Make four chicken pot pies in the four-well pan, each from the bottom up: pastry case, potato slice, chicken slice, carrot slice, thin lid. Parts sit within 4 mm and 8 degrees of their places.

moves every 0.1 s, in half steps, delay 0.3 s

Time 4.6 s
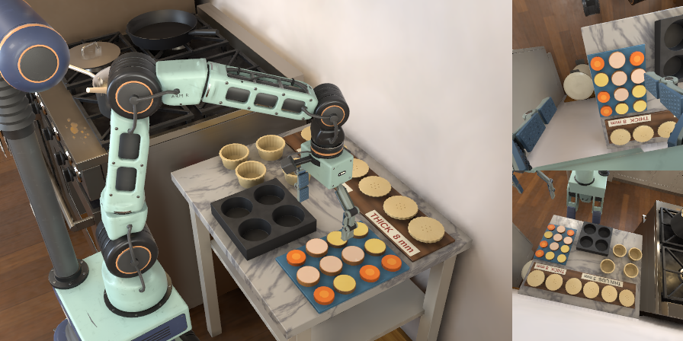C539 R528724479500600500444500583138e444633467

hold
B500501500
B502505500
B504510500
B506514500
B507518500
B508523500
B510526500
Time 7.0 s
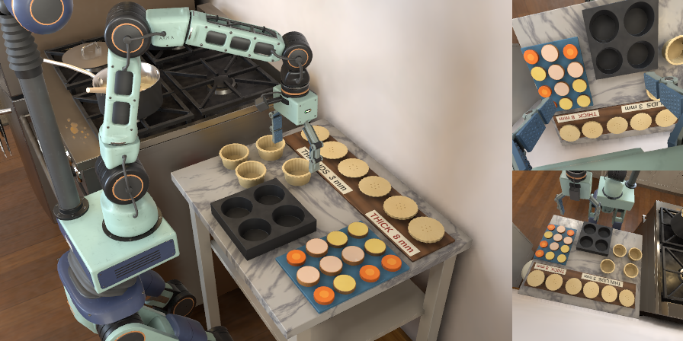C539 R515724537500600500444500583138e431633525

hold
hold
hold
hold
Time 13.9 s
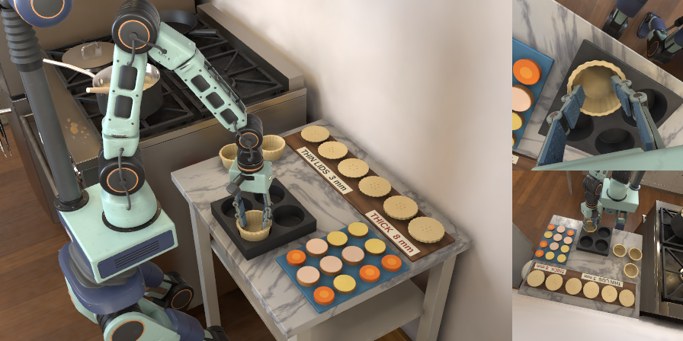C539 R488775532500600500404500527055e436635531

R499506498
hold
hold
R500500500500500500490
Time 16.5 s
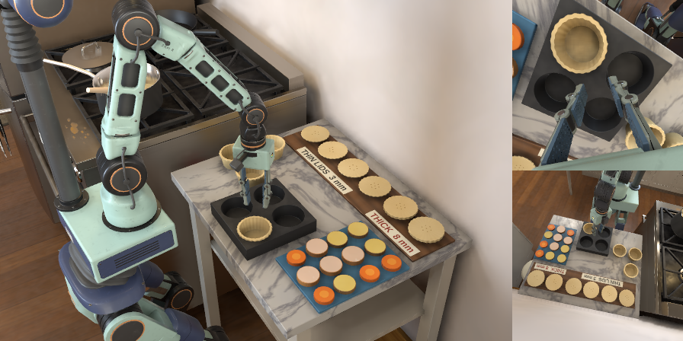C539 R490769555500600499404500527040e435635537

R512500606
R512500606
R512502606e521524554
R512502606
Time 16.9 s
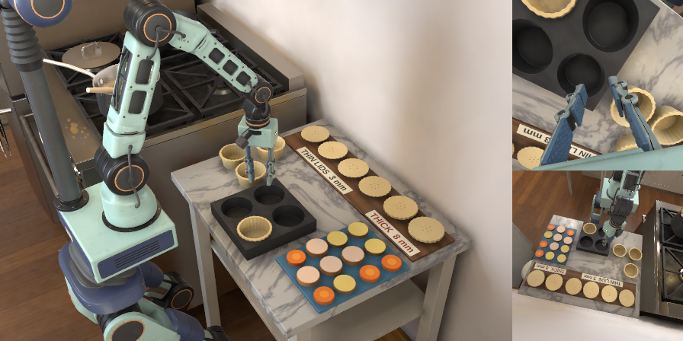C539 R493769576500600499404500527040e439637544

R513500608
R512500606
R511500601
R510500589
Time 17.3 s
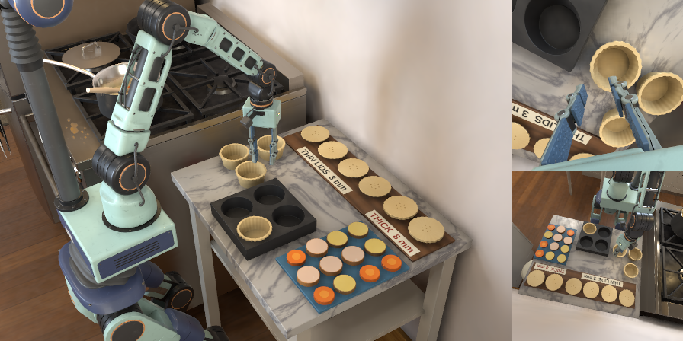C539 R496769603500600499404500527040e446645559

R508500575
R505500550
R504500530
R503500512
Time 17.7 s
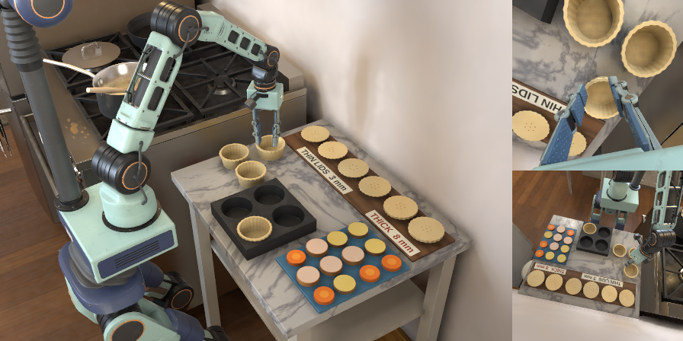C539 R498769622500600499404500527040e449651568

R501500504
hold
hold
R503510497
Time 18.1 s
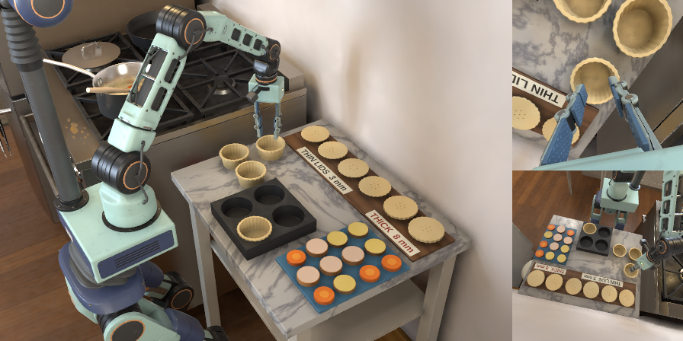C539 R499769629500600499404500527040e450654572

R507520496
R508530498
R504534499
R502532499
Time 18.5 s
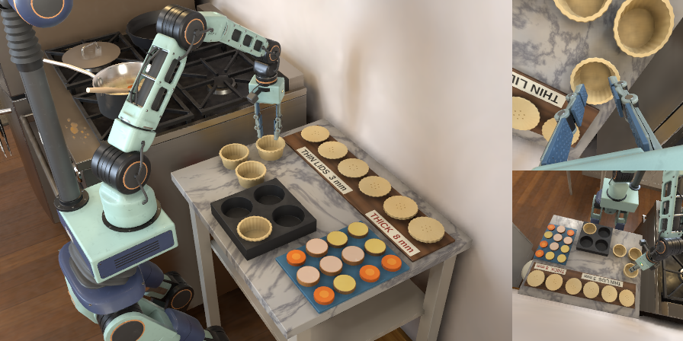C539 R499770629500600500404500527040e451654572

R502526499
R500518500
R500510500500500500516
hold
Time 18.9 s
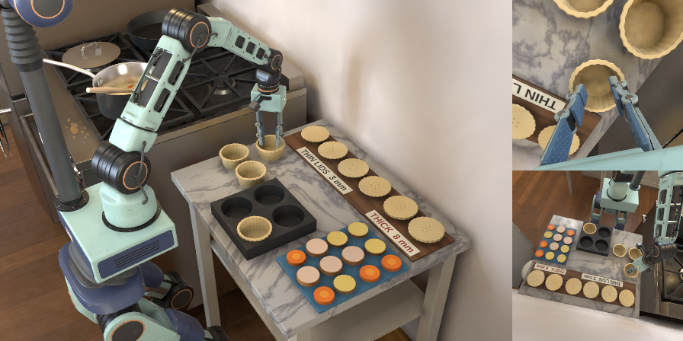C539 R500777629500600500404500527040e453657574

hold
hold
hold
hold
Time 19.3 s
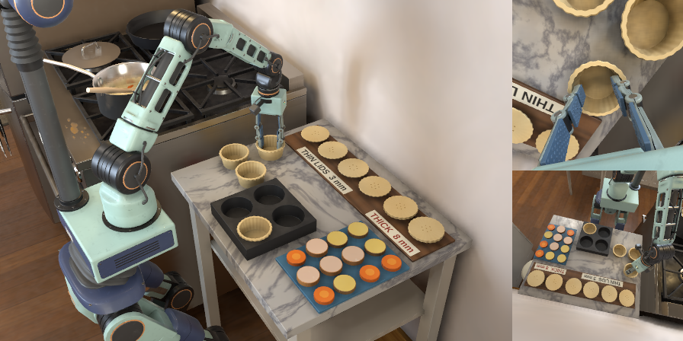C539 R500779629500600500404500527052e454659575

R499488498
R500472492
R504450476
R505436459
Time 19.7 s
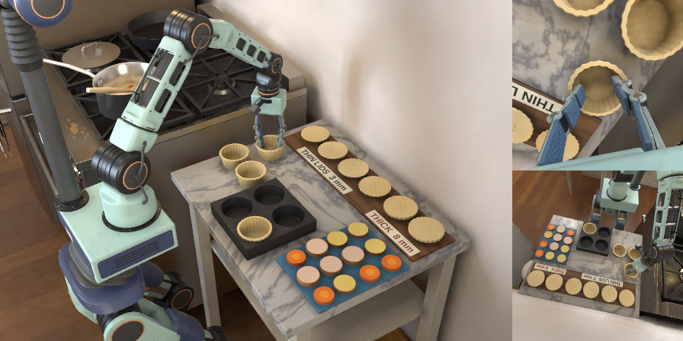C539 R500779629500600500404500527054e454658575

R507446436
R510464416
R513482401
R513494397
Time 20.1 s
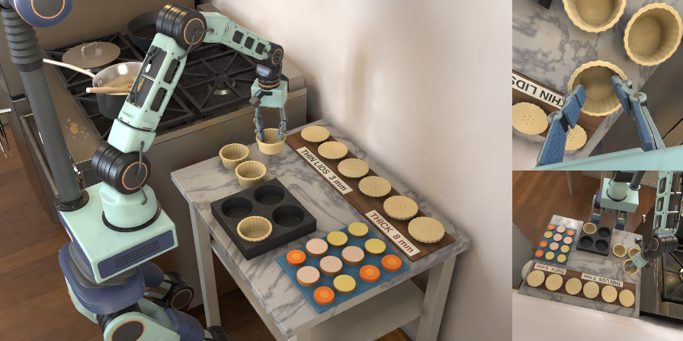C539 R501768622500600500404500527054e451653569

R515500394
R515500394
R513500395
R513500395
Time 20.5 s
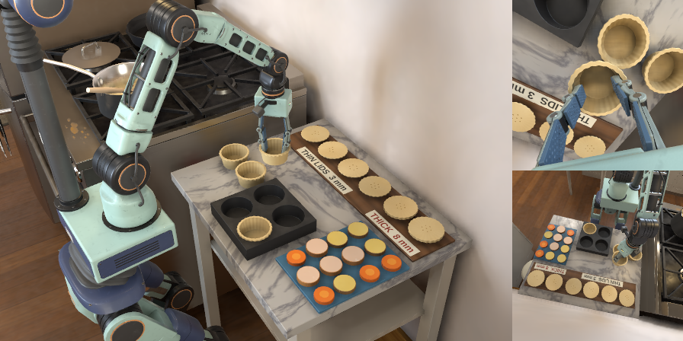C539 R504765600500600500404500527054e448645557

R513500395
R513500395
R512500393
R514498399
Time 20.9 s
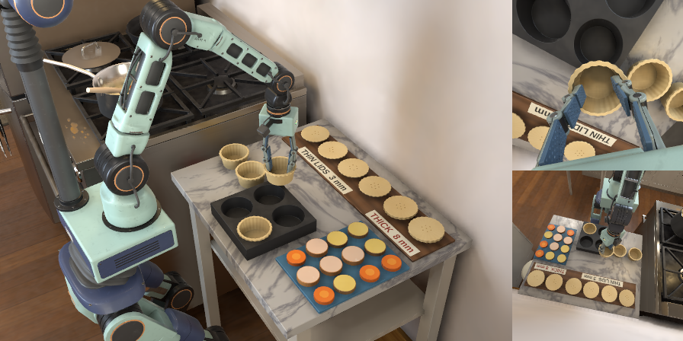C539 R507765577500600500404500527054e446641547

R512498414
R508500431
R505500451
R504500470
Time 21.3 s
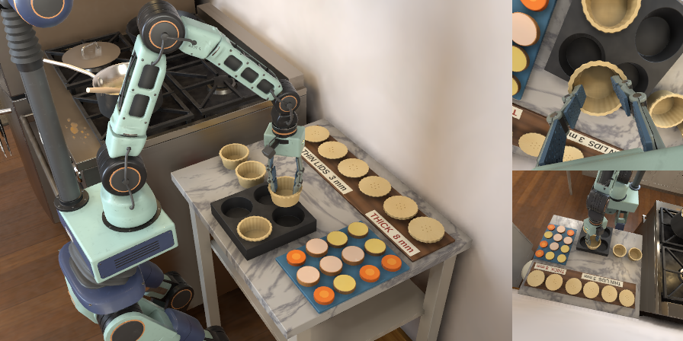C539 R510765554500600500404500527054e445638538

R503500487
hold
hold
hold
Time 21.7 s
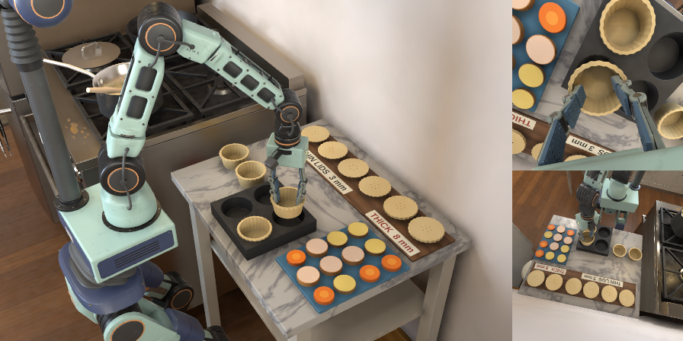C539 R511765545500600500404500527054e445638535

R500514500
R499530498
R499542498
R498544499
R498540501
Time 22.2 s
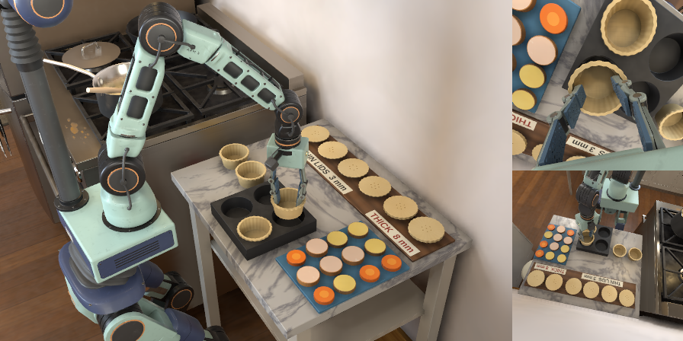C539 R511766545500600500404500527054e446638535

R500532500
R500520500
R500512500
hold
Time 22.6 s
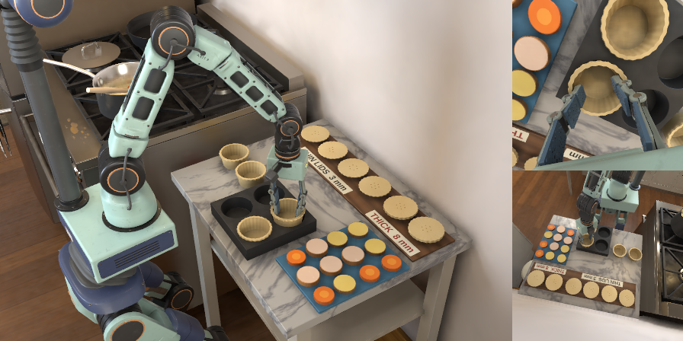C539 R511775544499600500404500527054e452641536

R500502500
R500502500500500500490
R500502500500500500490
R500502500500500500490
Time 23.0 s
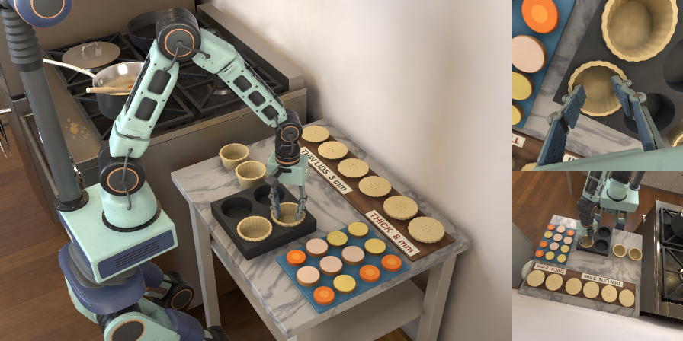C539 R511778544500600500404500527054e454642536

R500500500500500500490
hold
hold
hold
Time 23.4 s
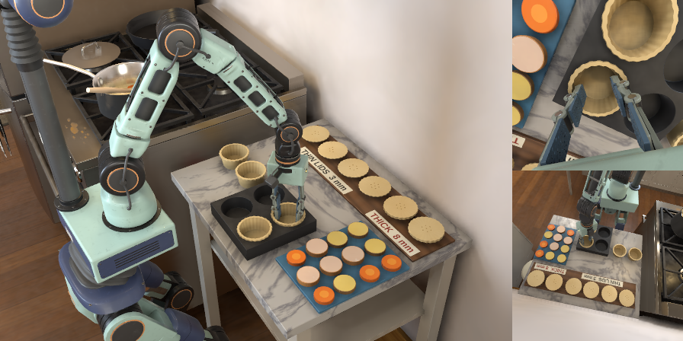C539 R511779544500600500404500527046e454643537

hold
hold
hold
hold
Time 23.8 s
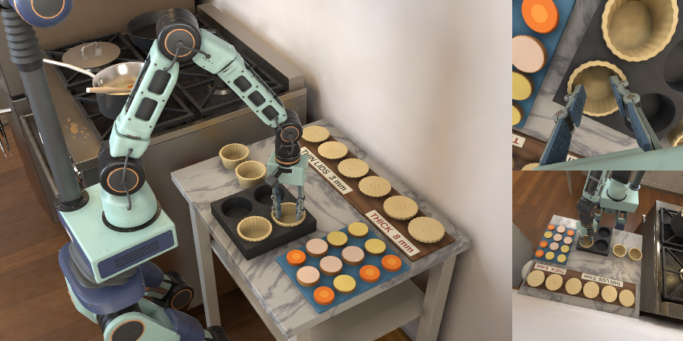C539 R511778544500600500404500527040e454643536

hold
R499488498
R500472500
R500460500
R499456502
R494468510
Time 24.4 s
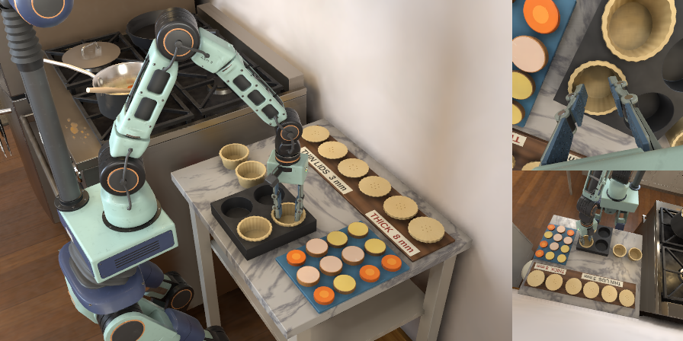C539 R511777544500600500404500527040e453642536

R489488522
R480500541
R469500560
R459500579
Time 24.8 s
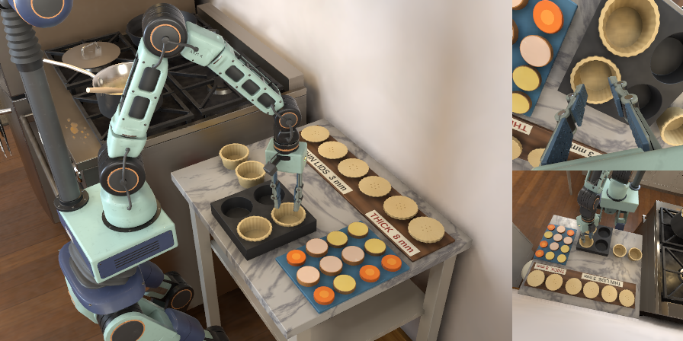C539 R509769547500600500404500527040e447639536

R454500591
R450500597
R448500597
R449500595
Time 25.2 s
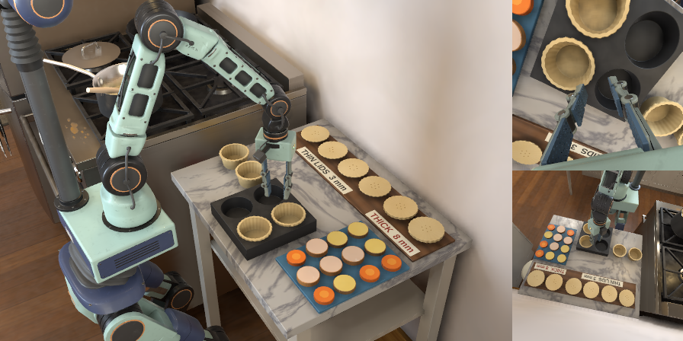C539 R502769560500600500404500527040e444638539

R452500592
R456500582
R464500568
R477500546
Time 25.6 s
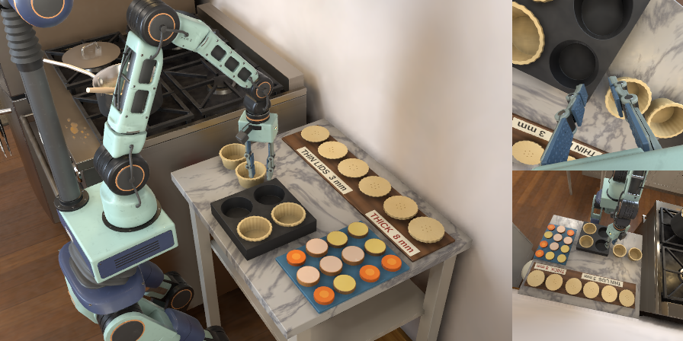C539 R491769581500600499404500527040e440638545

R486500526
R493500512
hold
hold
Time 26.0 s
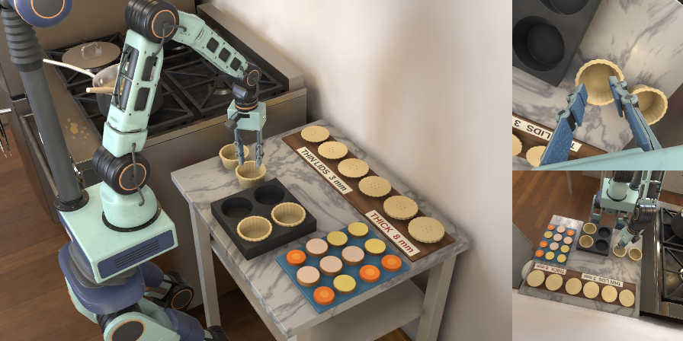C539 R484769594500600499404500527040e438639550

hold
hold
R502510499e501504510
R506522498
